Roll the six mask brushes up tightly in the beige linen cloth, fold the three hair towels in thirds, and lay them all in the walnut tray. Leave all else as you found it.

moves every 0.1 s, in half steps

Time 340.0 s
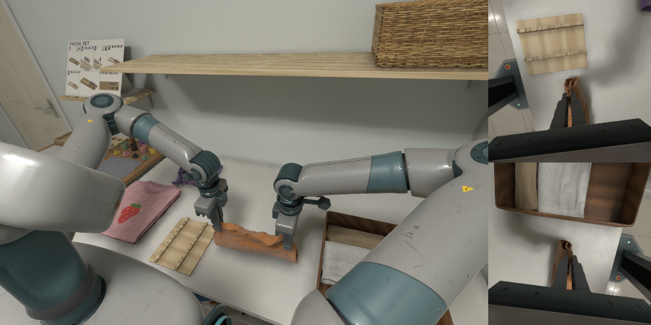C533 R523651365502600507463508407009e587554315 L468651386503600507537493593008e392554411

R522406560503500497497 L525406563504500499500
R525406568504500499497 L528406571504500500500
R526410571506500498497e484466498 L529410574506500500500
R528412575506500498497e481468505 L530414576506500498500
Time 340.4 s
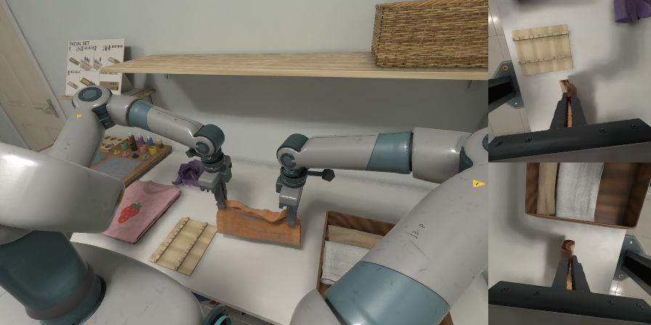C533 R527636376503600509463510408009e586549314 L473636398503600509537491593008e390548409

R529420574506500498497e478472511 L529420574506500498500
R527428573506500498497 L527428573506500498500
R525440568506500498497 L525440568506500498500e514486492
R521452558506500498497 L523452558506500498500e515490494
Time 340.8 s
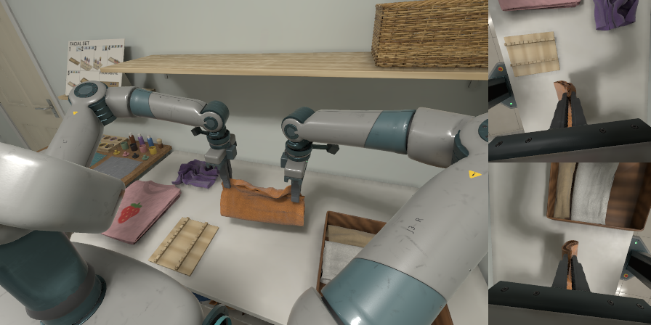C533 R532624388504599511463512408009e583544315 L478624410504599511537488592008e391545407

R517466543503500497497 L517466543e514494497
R510480524503500497497 Le508498499
R504490509502500499497
R498496501502500499497
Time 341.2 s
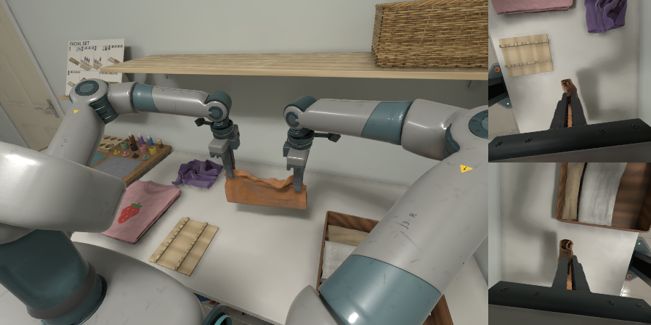C533 R535620394505599512463513408009e581543317 L480620415504599512537487592008e392543407

R497498499502500499497
R497498499502500499497 L499498498502500499500
R497498499502500499497
R499498498500500500497
